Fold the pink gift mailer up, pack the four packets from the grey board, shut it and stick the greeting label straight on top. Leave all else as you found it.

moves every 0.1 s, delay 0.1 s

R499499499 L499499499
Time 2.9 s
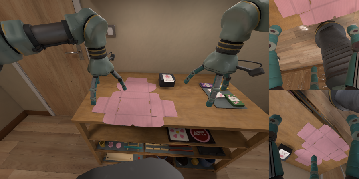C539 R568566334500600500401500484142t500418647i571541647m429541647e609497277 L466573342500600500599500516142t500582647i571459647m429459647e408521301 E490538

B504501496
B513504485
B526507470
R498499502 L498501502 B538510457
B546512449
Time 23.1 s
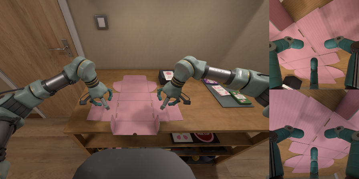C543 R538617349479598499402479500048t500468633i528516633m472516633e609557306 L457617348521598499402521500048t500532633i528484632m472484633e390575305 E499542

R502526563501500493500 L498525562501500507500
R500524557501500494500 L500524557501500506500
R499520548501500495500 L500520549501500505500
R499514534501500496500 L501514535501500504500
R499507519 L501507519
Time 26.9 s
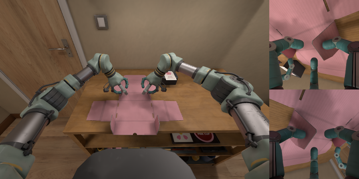C543 R513620375457590500410457500046t500471634i528516633m472516633e582567320 L482620375543590500410543500046t500529634i528484632m472484633e417579318 E499542

R482525498501500494500t500497500 L518526498500500505500
R490517498t500497500
R498502499500500499500t500497500 L501502499
R508485499500500503500 L492485498500500497500
R520473499500500505500 L480474498500500495500
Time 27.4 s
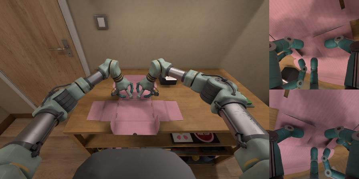C543 R507629375463593500407463499049t500468634i528516633m472516633e575570322 L489629375538593500407538500048t500532634i528484632m472484633e424582319 E499542

R534467499500500506500 L466466499500500494500
R543462498500500505500t500500501 L457462499500500495500
R547456497t500501500 L453455498t500500499e468480494
R548458492500500499500t500502499 L451458492500500501500
R551470482500500493500 L448470482500501507500t500499498
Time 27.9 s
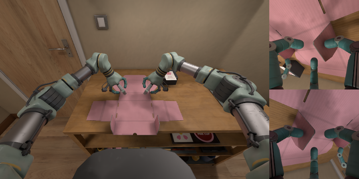C543 R519617375457590500410457500049t500467635i528516633m472516633e586564318 L477617375543590500410543500048t500533634i528484632m472484633e413577317 E499542

R554487471500500488500 L445487471500501512500
R556501464500500484500t500500499 L444502464500500516500
R556512460500500483500 L445512460500500517500
R554520460500500484500 L446520459500500516500
R551528461499500486500 L449527460500500514500
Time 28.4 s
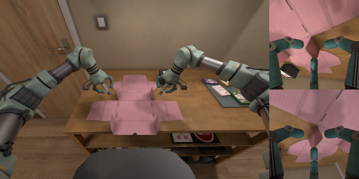C543 R540611366470595500404470499048t500468633i528516633m472516633e602557310 L455612366530595500405530500047t500532632i528484632m472484633e396571310 E499542

R547534462499500487500 L452534462499500513500
R541536466499500489500 L459536466499500511500
R534533471500500491500 L466533471499500508500
R524524479 L476524479500500506500
R514514487500500497500 L486514487
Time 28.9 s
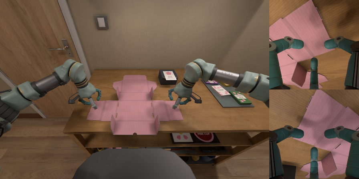C543 R559624352487599500401487500049t500468633i528516633m472516633e615559301 L437624352513599500401513500047t500532632i528484632m472484633e382574299 E499542

hold
hold
L500499499
hold
R499500499 L501499499
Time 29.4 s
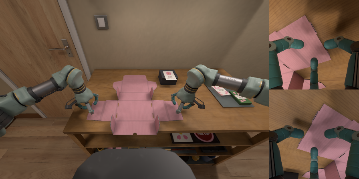C543 R563628349490599500401490500049t500468633i528516633m472516633e617560298 L433628349510599500401510500047t500532632i528484632m472484633e379575296 E499542

R498506499 L502506499
R497513499 L503513500
R496516499 L503517500
R496515499 L504515500
R494509499 L506509499
R493504499 L508504499
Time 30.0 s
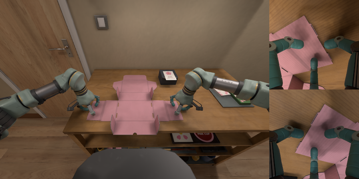C543 R562633349490599500401490500049t500468633i528516633m472516633e616563299 L434633349510599500401510500047t500532632i528484632m472484633e380578297 E499542

R491499499 L509499498
R491497499 L508498499
L506497499
hold
Rt500503500 Lt500498500
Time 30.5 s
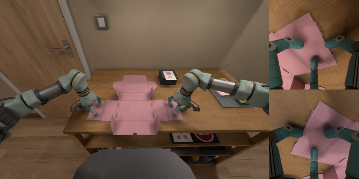C543 R559634349490599500401490500050t500466633i528516633m472516633e615564300 L437634349510599500401510500049t500534633i528484632m472484633e382579298 E499542

Rt500504499
Lt500496499
Rt500505499
R497495499 L502495499t500495499
R496486499t500506499 L503486499
R494477499 L506477499t500494499
R491470499t500507498 L509470499
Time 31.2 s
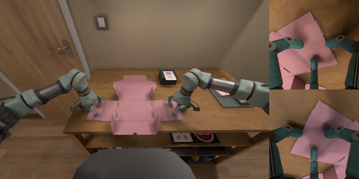C543 R559633349490600500400490500050t500465634i528516633m472516633e615563300 L437633349510600500400510500050t500535634i528484632m472484633e382578298 E499542

R487468498500500503500 L513468499500501497500t500493498
R483467499500499507500t500508498 L516468499500501493500t500492498
R480469499500499511500t500509498 L520469499500501488500t500491498
R477471499500499515500 L523471499500501484500
R482481499500500513500t500510498 L518480499t500490498
